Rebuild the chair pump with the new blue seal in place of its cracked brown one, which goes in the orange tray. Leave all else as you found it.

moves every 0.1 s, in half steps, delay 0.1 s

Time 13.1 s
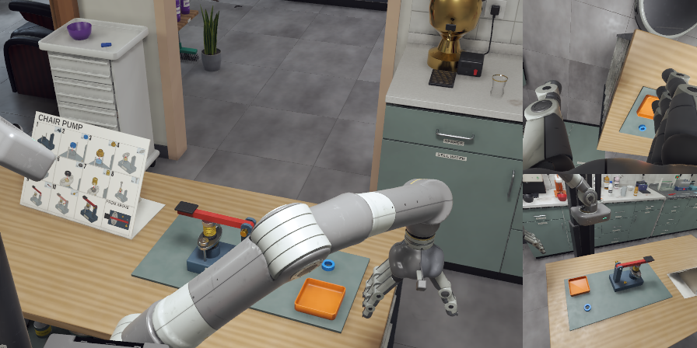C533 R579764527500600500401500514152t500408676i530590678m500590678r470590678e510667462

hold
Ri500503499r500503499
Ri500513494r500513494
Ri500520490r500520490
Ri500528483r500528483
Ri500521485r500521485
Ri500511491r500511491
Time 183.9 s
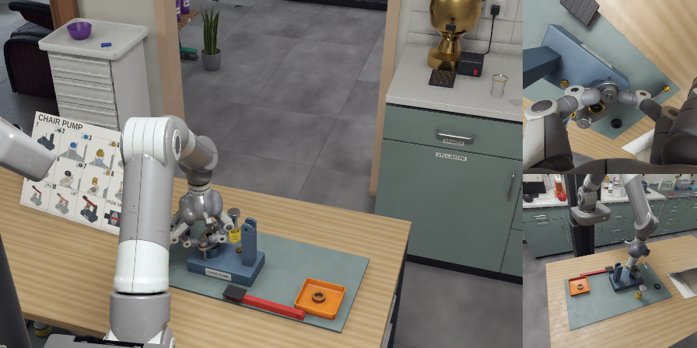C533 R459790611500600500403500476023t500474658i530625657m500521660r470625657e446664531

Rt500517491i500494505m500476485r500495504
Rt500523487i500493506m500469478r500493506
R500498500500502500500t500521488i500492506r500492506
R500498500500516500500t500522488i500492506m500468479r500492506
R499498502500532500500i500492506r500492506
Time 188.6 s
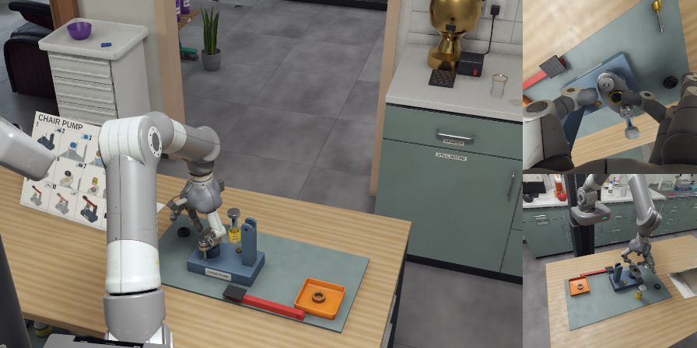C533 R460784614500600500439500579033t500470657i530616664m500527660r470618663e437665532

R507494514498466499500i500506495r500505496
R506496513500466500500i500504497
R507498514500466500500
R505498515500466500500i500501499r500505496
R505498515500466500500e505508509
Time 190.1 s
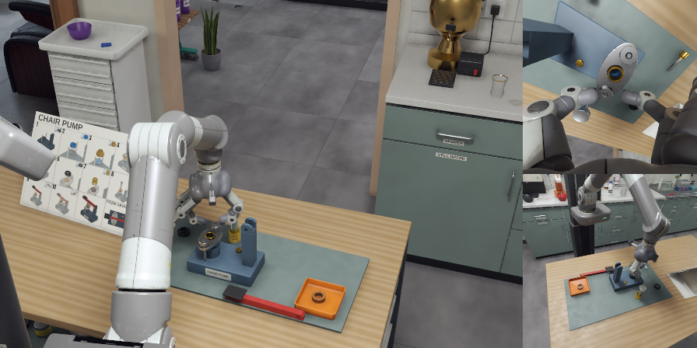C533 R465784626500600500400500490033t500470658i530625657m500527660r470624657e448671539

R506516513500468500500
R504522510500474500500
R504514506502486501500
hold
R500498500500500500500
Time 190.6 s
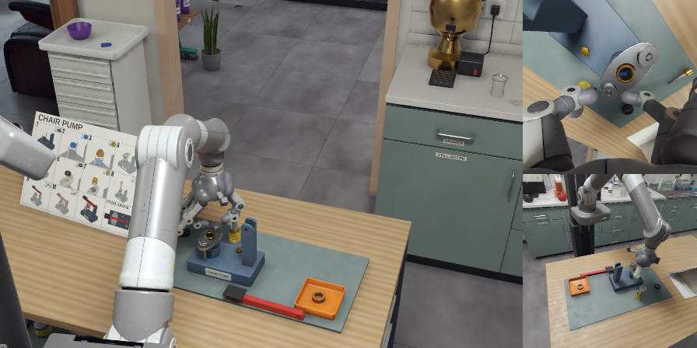C533 R466787629500600500405500468033t500470658i530625657m500527660r470624657e451675541

hold
hold
R498510499t500505500m500495500
R498520499
R499516502t500505500m500495500
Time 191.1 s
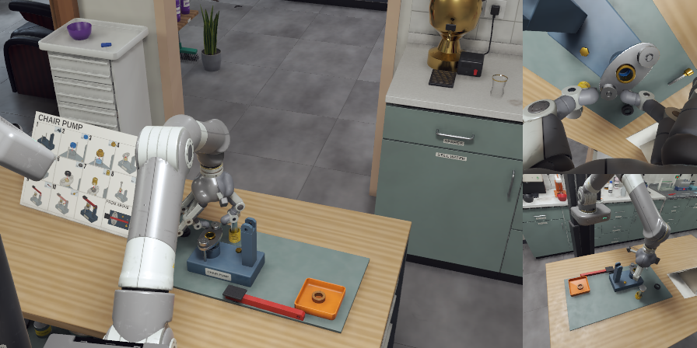C533 R466790629500600500405500468027t500473658i530625657m500524660r470624657e451676542

Rt500499500m500495500
Rm500495500
Rt500503498i500499501m500494497r500499501
Rt500513493i500494505m500482489r500496504
Rt500521488i500493506m500472480r500493506
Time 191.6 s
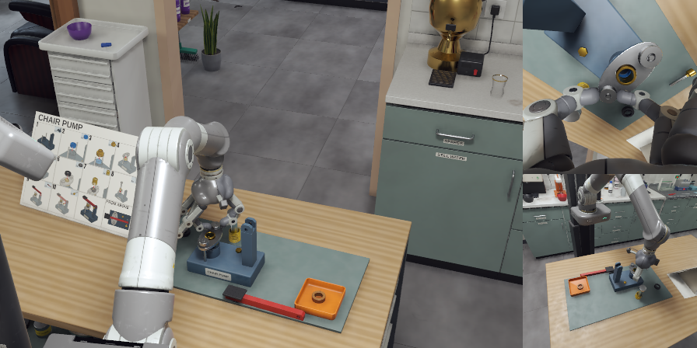C533 R466790629500600500405500468021t500474657i530623658m500519659r470624658e451676542

Rt500522488i500492506m500469478r500491507
R500498500500502500500t500522488i500492506m500467478r500491507
R498496499500514500500i500492506r500494504
R498496499500530500500i500492505r500497502
R500498500500536500500i500492505m500468479
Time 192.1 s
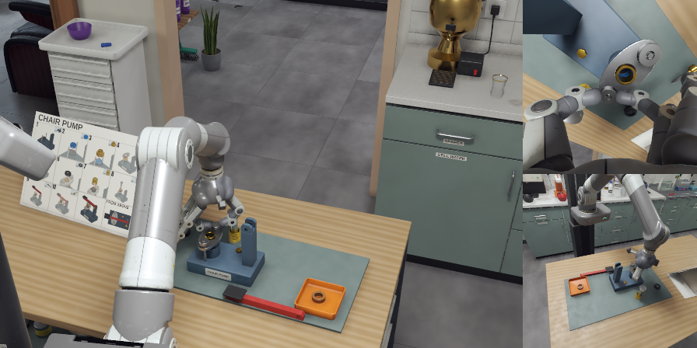C533 R466790629500600499402500480018t500476657i530611668m500517658r470606671e450676543

R500498500500538500500i500492505
R500498500501538498500i500492505r500502498
R500498500501536498500i500492505e480500501
R501498498500522500500
R501498498500508500500
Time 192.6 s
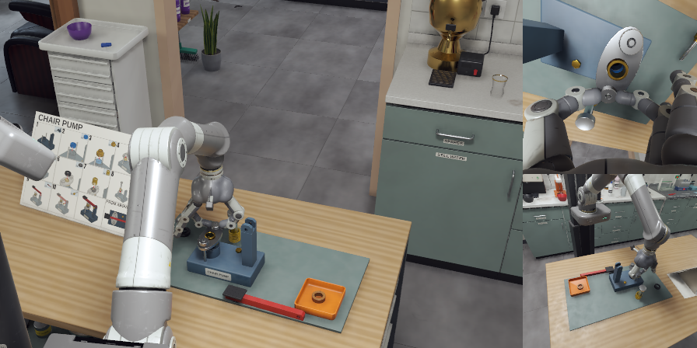C533 R466790629501600500400501509018t500476657i530600674m500518658r470603674e447677543

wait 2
R500500500
Rt500517490m500475485r500505497
R500498500t500506497m500490496r500502499
R500496500t500499500m500499500r500501500
Rt500498500m500501500
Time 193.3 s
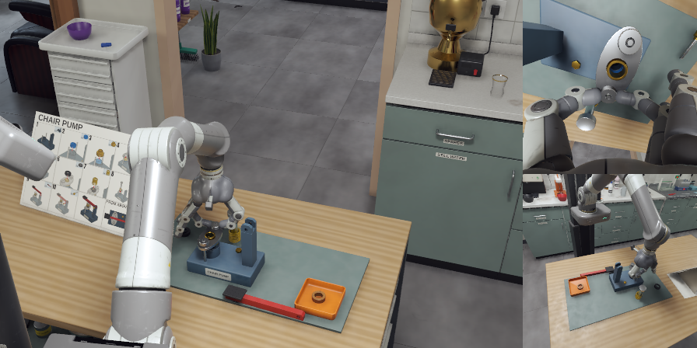C533 R466790629500600500400500510020t500475658i530598676m500518659r470603673e447677543

Rt500497500m500502500
R500498500t500496499m500503499r500498501
R497494501500502500500t500488501i500513492m500513500r500511493
R492474510500506500500t500489501i500520487m500515500r500514491
R482458525500510500500t500493501i500520487m500510501
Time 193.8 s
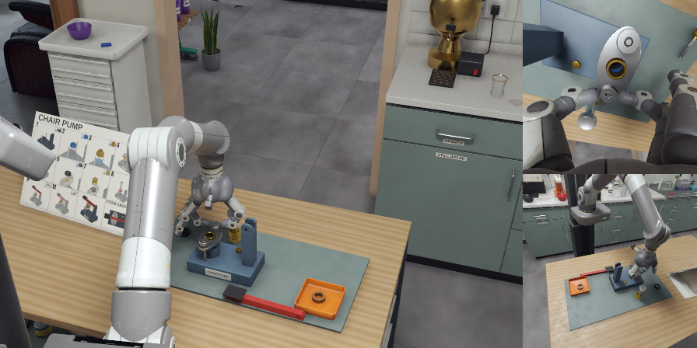C533 R465789629500600500401500512036t500467658i530604672m500527660r470607671e446676543

R464478548500518500500t500498499i500514489r500507495
R450514566500526500500i500508493r500505496
R445540573500528500500t500501500i500505495r500505496
R449550568500526500500r500507494
R458562557500524500500r500507494
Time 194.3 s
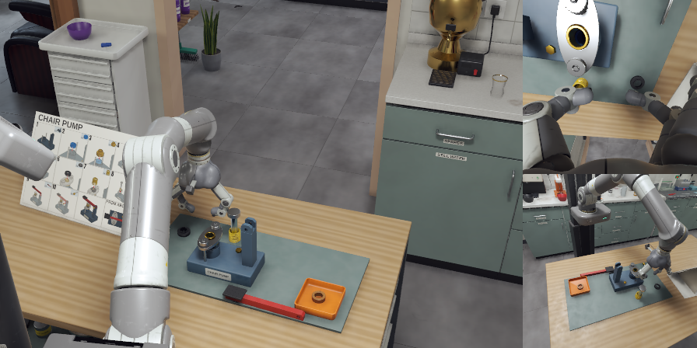C533 R454789645500600499405500533047t500464657i530623658m500534660r470618663e440693554

R464572548502520501500i500501499
R469568531r500503497
R469554513503504499500i500501500
R467534506
R465518506r500503497
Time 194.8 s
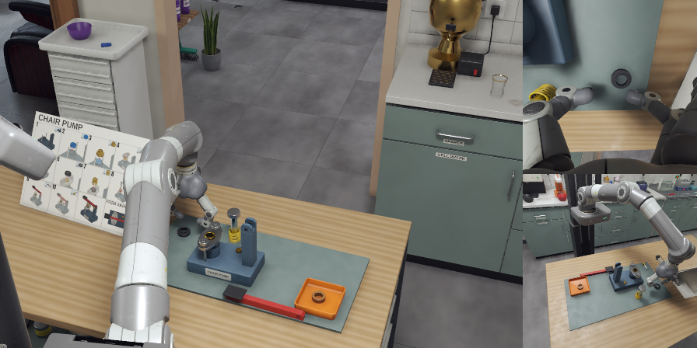C533 R445805654500600499410501544047t500464658i530625656m500534660r470623659e438708560

R477508504
hold
hold
Rr500504496
hold
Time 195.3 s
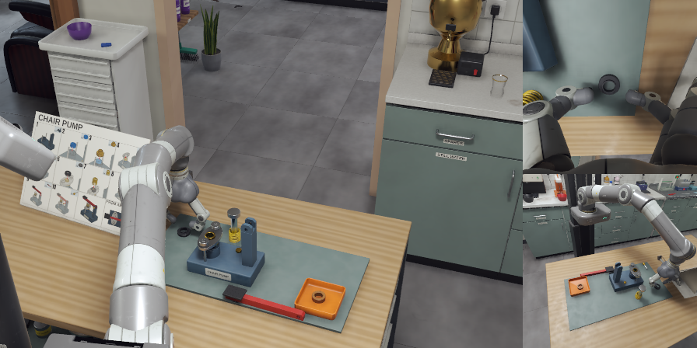C533 R440807655501600500410501544047t500464658i530625657m500534660r470622660e435710560

R500508500t500504500m500495500r500503497
R500524500
R500530500t500503500m500495500
R500524500t500506500m500495500
R501514498m500495500
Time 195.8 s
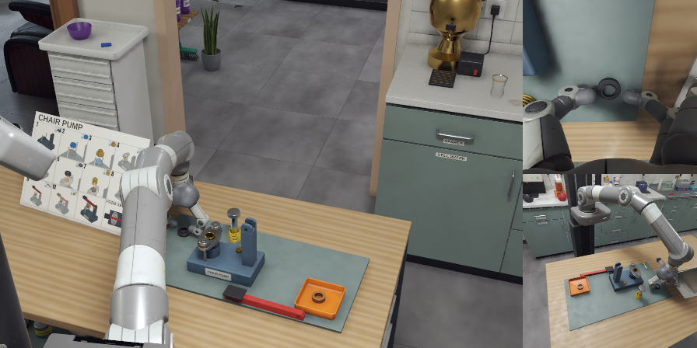C533 R440812655501600500410501544037t500468658i530625657m500528660r470621660e435712561

Rm500495500
Rt500503500m500495500
Rt500499499m500498499r500503497
Rt500501498i500498502m500496498r500501499
Rt500502498i500493506m500495497r500496503
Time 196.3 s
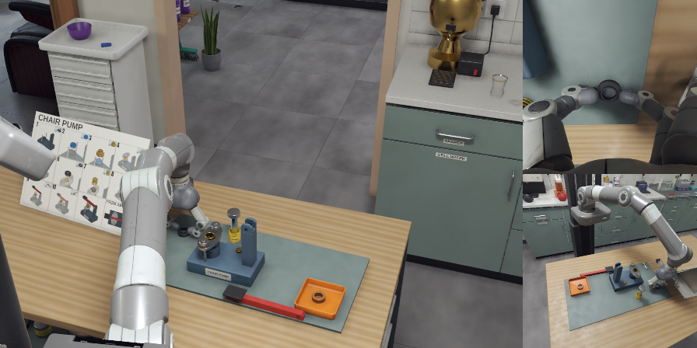C533 R440813654501600500410501544030t500470658i530624657m500524660r470620661e435713561

Ri500491508r500493505
Rt500505499i500491507m500494498r500493505
R500496500i500492506r500496503
R503488499i500493505r500499500
R513482499i500497502r500501499
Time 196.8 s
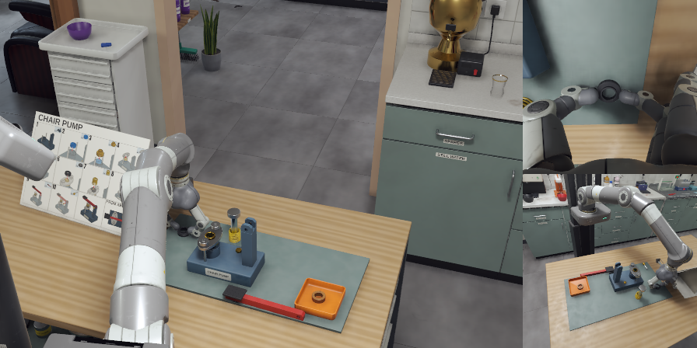C533 R440812654501600500410501544030t500471658i530609670m500524660r470607671e435712561

R532482495
R536472495
R527452496
R516432491
R512416485500498500500e497446480
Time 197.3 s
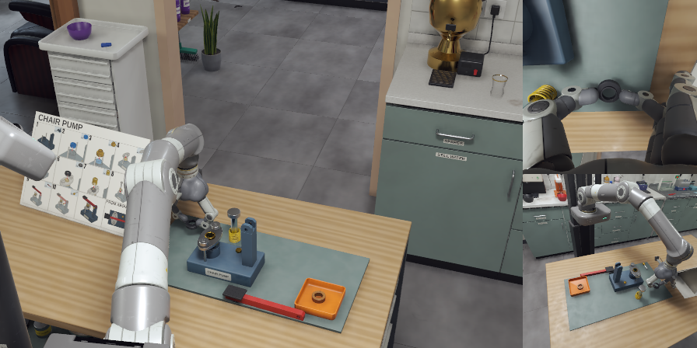C533 R447803653500600500410500544030t500471658i530605672m500524660r470604673e439707559

R517416468e495428470
R523428447497496501500
R530444430497494501500
R536462420498494499500
R538476414498494499500
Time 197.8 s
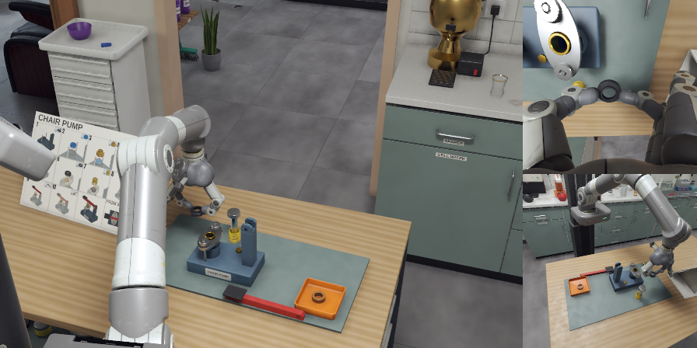C533 R454784640500600500409500540030t500471658i530605672m500524660r470604673e439685549

R539484412498494499500
R534498425498494499500
R523516447
R511522472
R506512491
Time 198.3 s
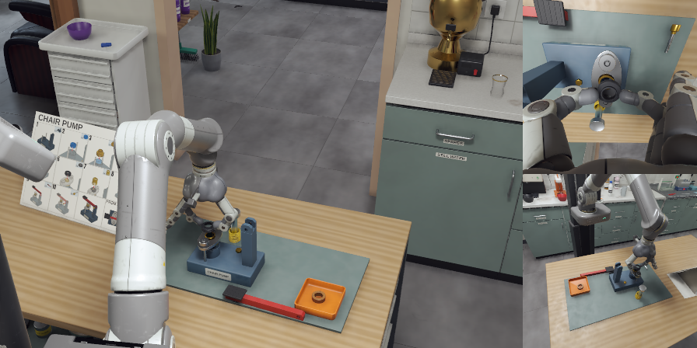C533 R462784621500600500407500536030t500471658i530605672m500524660r470604673e442669536

R503502497
hold
R500500500
R500506500
R502514501
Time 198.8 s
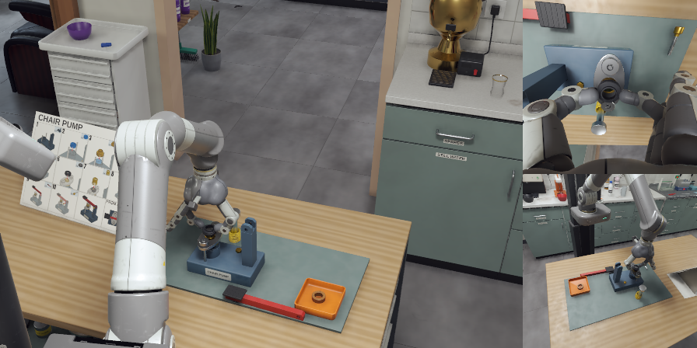C533 R462785620500600500407501536030t500471658i530605672m500524660r470604673e443669536

R503518499
R502518501
R500514500
hold
hold
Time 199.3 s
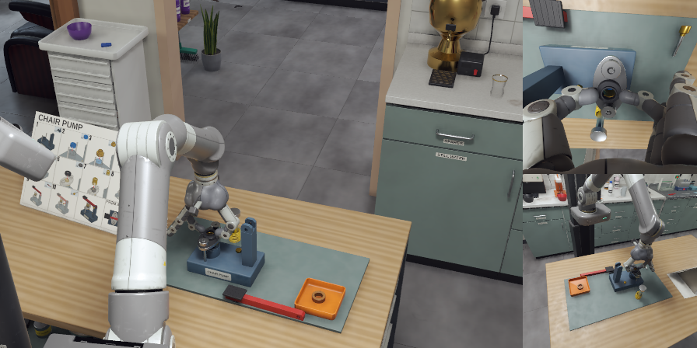C533 R463789620500600499407501536030t500471658i530605672m500524660r470604673e443670537

hold
Rt500502499i500501499m500497499r500502499
R500498500t500499500i500501500m500499500r500501500
R500496500t500498500m500502500
R501492503t500497500i500502499m500503500
R506470511t500494500i500505497m500507500r500504498
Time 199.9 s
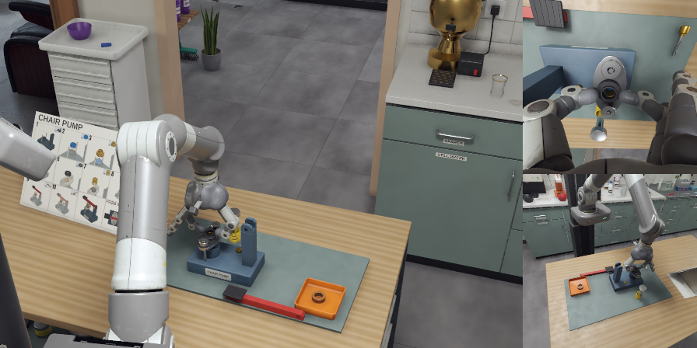C533 R463788620500600500407501536032t500470658i530605672m500526660r470604673e443670537

R516452526t500494500i500511492m500509500r500512492
R533462552i500514490m500507500
R545486576501500503500i500510492r500514489e521558549
R550510586i500507495e528578560
R547522581i500505496r500508493
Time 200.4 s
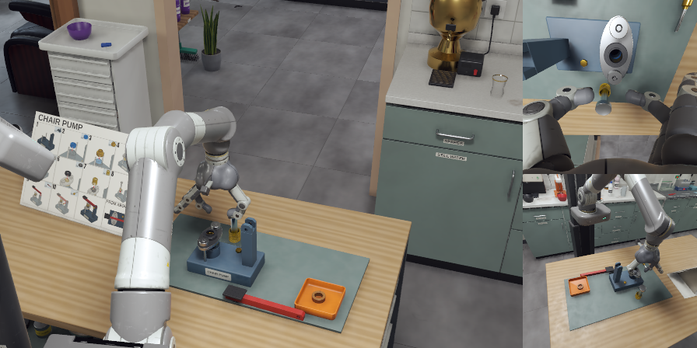C533 R471781634499600500407500536046t500464658i530616664m500534660r470618663e446676542

R540526563i500505496
R525528544502500501500i500506495r500505496
R512518524
R503506508i500503497
hold
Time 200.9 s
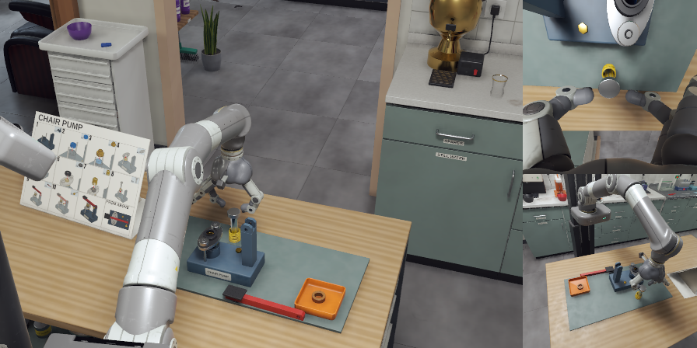C533 R478786647499600500407499536047t500464658i530623659m500534660r470624658e453695554

Ri500502498
R500504500i500504496
R499518502
R499538502
R502560501
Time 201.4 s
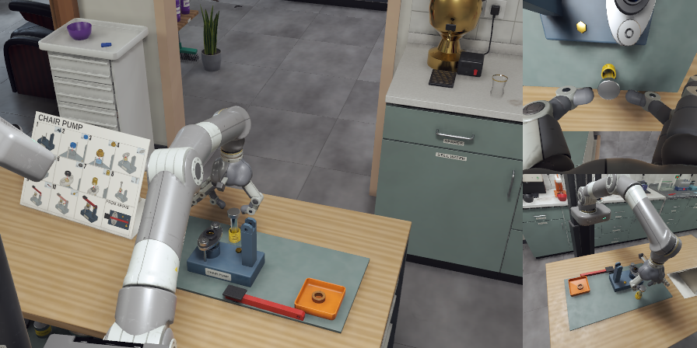C533 R478789647499600500407499536047t500464658i530622660m500534660r470625657e453695554

R502572501i500503497
R500576500
R498570499
R498552499
R500534500i500503497
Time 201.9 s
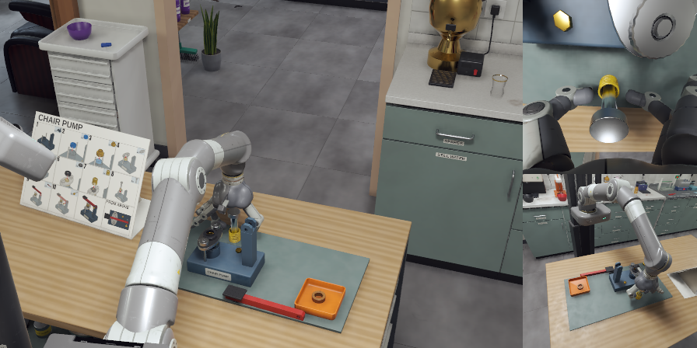C533 R478808647499600500407499536047t500464658i530621660m500534660r470625657e454704558

R500516500
hold
Ri500503497
hold
Rt500503500i500505495m500496500
Rt500504500
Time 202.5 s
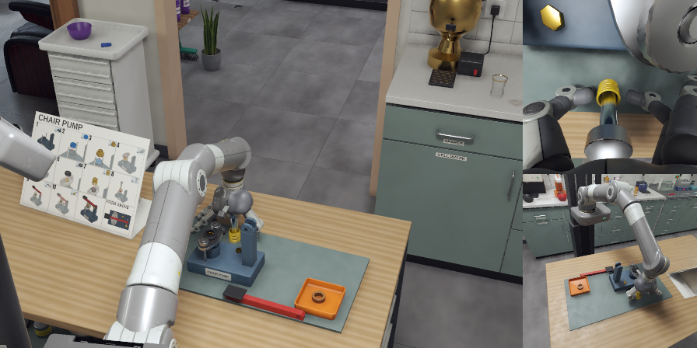C533 R478811647499600500407499536047t500464658i530619662m500534660r470625657e454706558

Rm500495500
Rt500506500m500495500
Rt500506500m500495500
Rm500495500
Rt500504500m500495500
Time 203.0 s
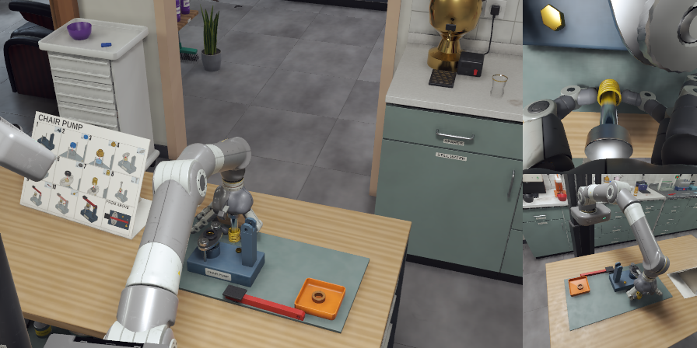C533 R478811647499600500407499536031t500471658i530619662m500526661r470625657e454706558

Rt500499499i500505495m500497499
Rt500503497i500503498m500492496r500496503
Rt500506496i500499501m500487493r500493506
Rt500508496i500495504m500487493r500493506
Rt500509497i500491507m500486495r500492506
R500498500i500492506r500492506
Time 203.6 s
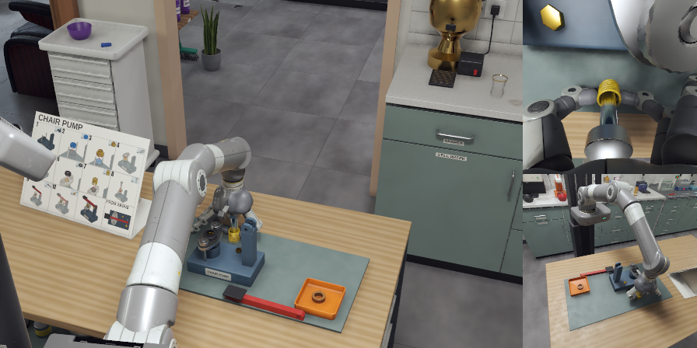C533 R478811647499600500407499536028t500472657i530617664m500524659r470618663e454706558

R500492500i500494504r500492506
R500484500i500496503m500486494r500492505
R500470500i500496503r500492505
R500458500i500496503r500493504
R500454500i500499501r500493504
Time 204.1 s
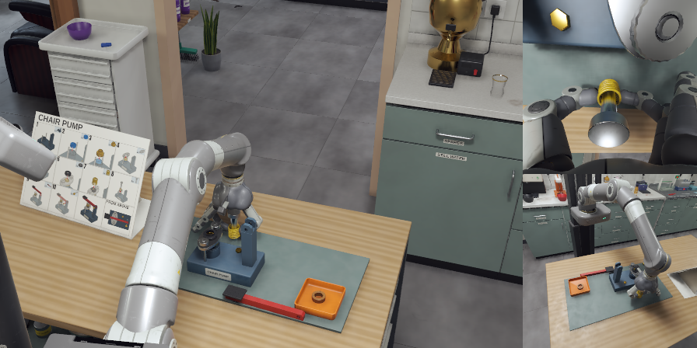C533 R478807647499600500407499536028t500472657i530608670m500524660r470606671e454704558

R501456498
R500462500
R500470500r500497501
R500460500
R500440500r500497501
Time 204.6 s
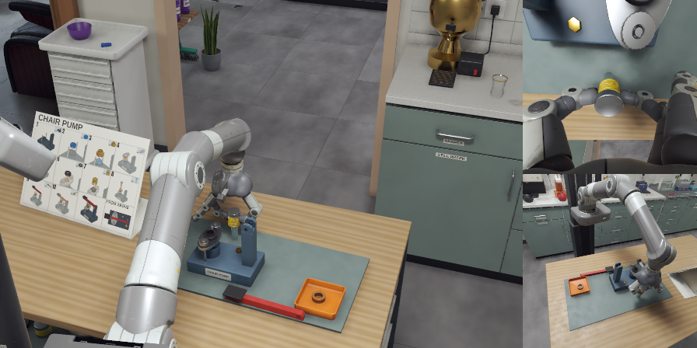C533 R478796647499600500407499536028t500472658i530606671m500524660r470598675e454699556

R499416497r500497501
R495404491
R487406478e481446473
R477416461
R467434442
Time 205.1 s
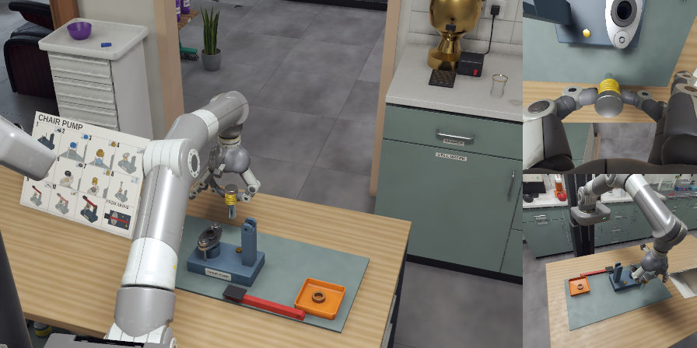C533 R476774644499600501407499536028t500472658i530606671m500524660r470595676e452688550

R460452428
R456468420
R454482421
R463504440
R477520461
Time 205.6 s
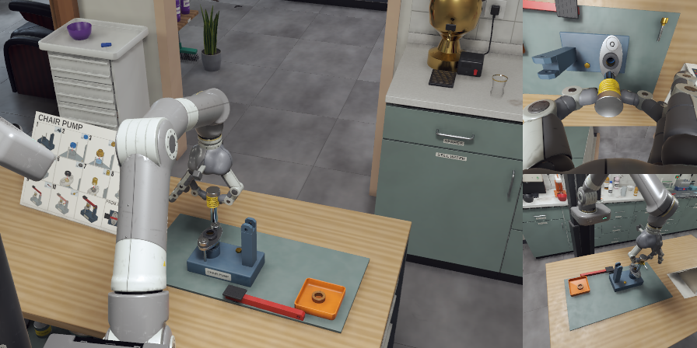C533 R464765623499600501407499536028t500472658i530606671m500524660r470595676e443664531

R490518481
hold
hold
hold
hold
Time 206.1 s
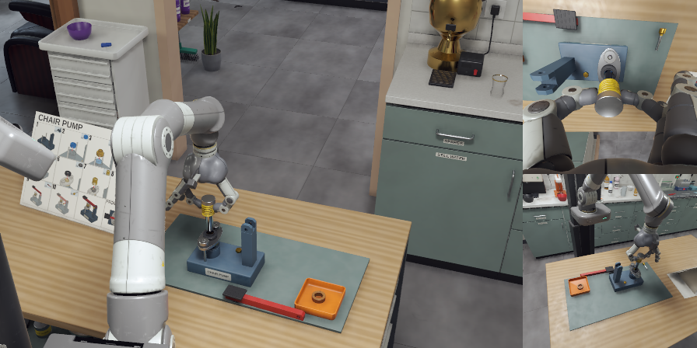C533 R463767620499600500407499536028t500472658i530606671m500524660r470595676e443663530

hold
hold
hold
hold
R500498500
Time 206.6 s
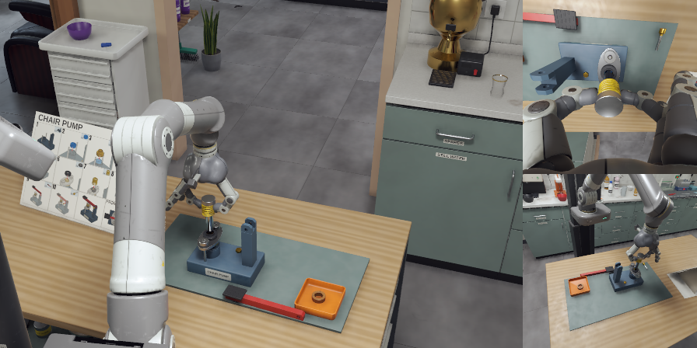C533 R463767620499600500407499536028t500472658i530606671m500524660r470595676e443663530

R500506500
R499516497
R501524498
R500528500
R501538503
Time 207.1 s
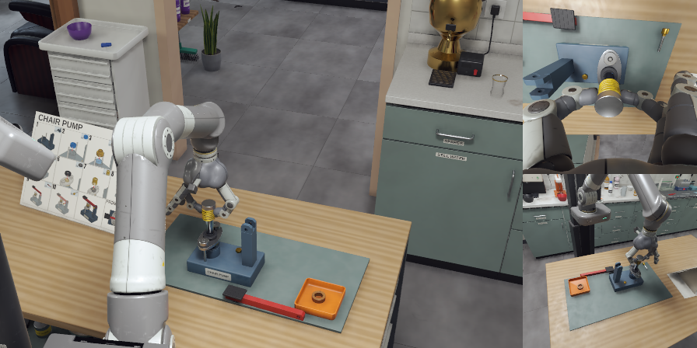C533 R463773620499600500407499536028t500472658i530606671m500524660r470595676e443665532

R501544503
R502540501
R500530500
R500516500
hold
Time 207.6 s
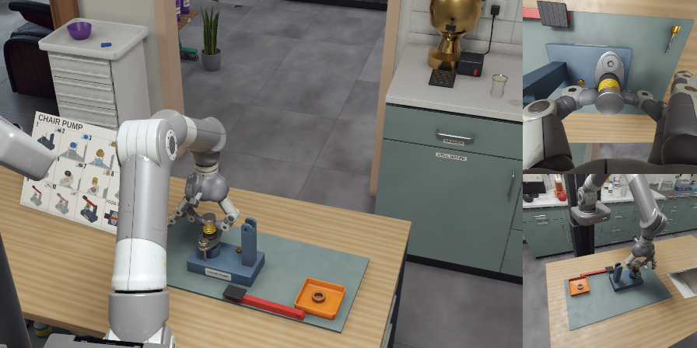C533 R463783621499600500407499536028t500472658i530606671m500523660r470595676e443668535

hold
hold
hold
hold
hold
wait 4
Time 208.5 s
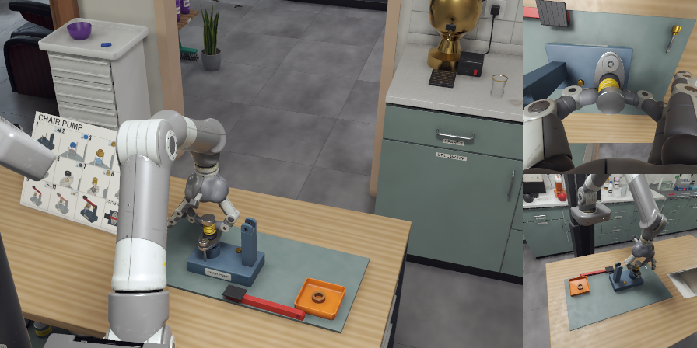C533 R463783621499600500407499536028t500472658i530606671m500523660r470595676e443668535

hold
hold
hold
hold
hold
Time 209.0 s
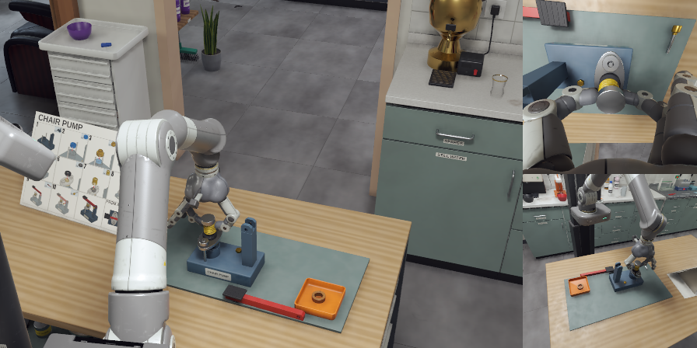C533 R463783621499600500407499536028t500472658i530606671m500523660r470595676e443668535

hold
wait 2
R498498499
R498502499
R498506499
R500508500
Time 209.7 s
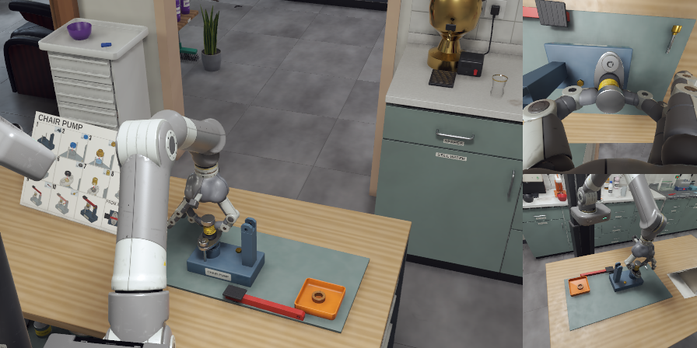C533 R463783621499600500407499536028t500472658i530606671m500523660r470595676e443668536

hold
R498504499
hold
hold
hold
